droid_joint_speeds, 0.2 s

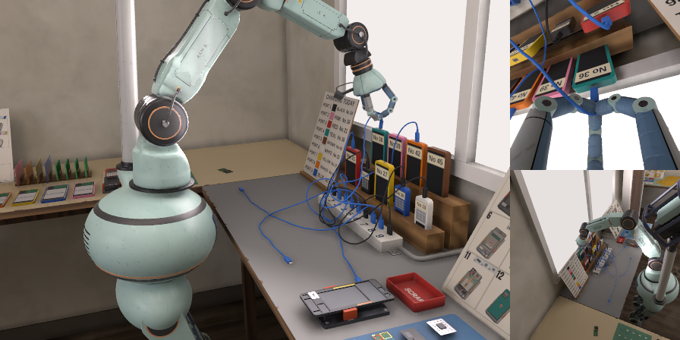R joints 1 27 87 -12 42 -27, 625 -41 254, 35 -14 -93, 79 57 21, 0, tips 0 -7 131, 6 5 131, -8 5 131. Torso joints 317. Base. Camera -208 -1157 515, 34 89 -29, 93 -37 -4

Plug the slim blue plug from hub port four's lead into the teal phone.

[0.00, 0.03, 0.02, -0.01, -0.05, 0.02, 1.00, 0.000, 0.006, -0.002, -0.004, -0.006, -0.003, 0.007, -0.004, -0.003, 0.000, 0.000, 0.000, 0.00]
